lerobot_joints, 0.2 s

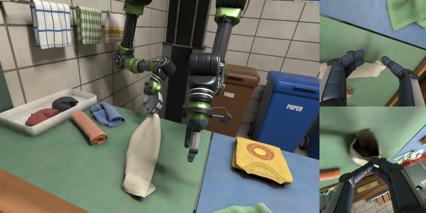R joints -68 -23 126 -46 -104 -22, 324 -2 899, 64 34 -69, -18 94 29, 0, tips 0 -7 145, 12 4 147, -12 0 146. L joints -2 12 107 -9 -80 -168, 586 224 950, 0 0 -100, 98 20 0, 39, tips 0 29 145, 12 -28 147, -12 -28 147. Torso joints 656. Base. Camera 1011 264 1273, -86 -29 -43, -36 93 8
{"right_j1.pos": -67.6, "right_j2.pos": -23.5, "right_j3.pos": 125.7, "right_j4.pos": -45.6, "right_j5.pos": -103.7, "right_j6.pos": -22.3, "right_grip.pos": 0, "right_thumb_x.pos": 0.0, "right_thumb_y.pos": -6.5, "right_thumb_z.pos": 144.9, "right_index_x.pos": 11.5, "right_index_y.pos": 4.0, "right_index_z.pos": 146.8, "right_middle_x.pos": -11.5, "right_middle_y.pos": -0.1, "right_middle_z.pos": 145.7, "left_j1.pos": -1.5, "left_j2.pos": 12.5, "left_j3.pos": 106.7, "left_j4.pos": -8.7, "left_j5.pos": -79.9, "left_j6.pos": -168.2, "left_grip.pos": 31, "left_thumb_x.pos": 0.0, "left_thumb_y.pos": 28.8, "left_thumb_z.pos": 145.4, "left_index_x.pos": 11.5, "left_index_y.pos": -27.6, "left_index_z.pos": 146.6, "left_middle_x.pos": -11.5, "left_middle_y.pos": -27.9, "left_middle_z.pos": 146.7, "t1.pos": 656.3, "forward.pos": 0.0, "left.pos": 0.0, "turn_left.pos": 0.0}

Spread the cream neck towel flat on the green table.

{"right_j1.pos": -69.5, "right_j2.pos": -24.5, "right_j3.pos": 124.2, "right_j4.pos": -44.6, "right_j5.pos": -103.9, "right_j6.pos": -19.5, "right_grip.pos": 0, "right_thumb_x.pos": 0.0, "right_thumb_y.pos": 3.7, "right_thumb_z.pos": 140.6, "right_index_x.pos": 11.5, "right_index_y.pos": -4.9, "right_index_z.pos": 142.7, "right_middle_x.pos": -11.5, "right_middle_y.pos": -6.8, "right_middle_z.pos": 142.4, "left_j1.pos": -1.5, "left_j2.pos": 12.4, "left_j3.pos": 106.7, "left_j4.pos": -8.7, "left_j5.pos": -79.9, "left_j6.pos": -168.2, "left_grip.pos": 31, "left_thumb_x.pos": 0.0, "left_thumb_y.pos": 28.9, "left_thumb_z.pos": 145.4, "left_index_x.pos": 11.5, "left_index_y.pos": -27.8, "left_index_z.pos": 146.5, "left_middle_x.pos": -11.5, "left_middle_y.pos": -27.7, "left_middle_z.pos": 146.5, "t1.pos": 656.3, "forward.pos": 0.2, "left.pos": 0.0, "turn_left.pos": 0.0}
